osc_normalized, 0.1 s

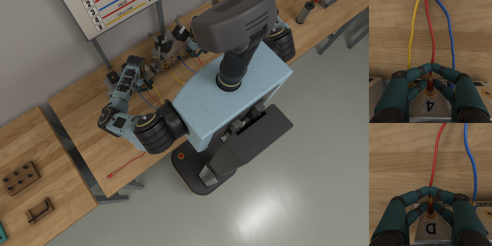R 459 -233 61, 3 0 -100, 0 100 0, 0, tips 18 -7 126, 19 3 125, -19 11 129, -19 -12 129. L 458 110 61, 0 0 -100, -4 100 0, 0, tips 19 7 126, 19 -4 126, -19 -12 129, -19 11 128. Base. Camera -114 265 1147, 25 -18 -95, -60 -80 -1

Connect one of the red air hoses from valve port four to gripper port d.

[0.020, 0.000, 0.001, 0.000, 0.000, 0.000, 1.00, 0.000, 0.000, 0.000, 0.000, 0.000, 0.000, 0.000, 0.000, 0.000, 0.000, 0.000, 0.000, 0.018, 0.001, -0.003, 0.000, 0.000, 0.000, 1.00, 0.000, 0.000, 0.000, 0.000, 0.000, 0.000, 0.000, 0.000, 0.000, 0.000, 0.000, 0.000, 0.000, 0.000, 0.000]
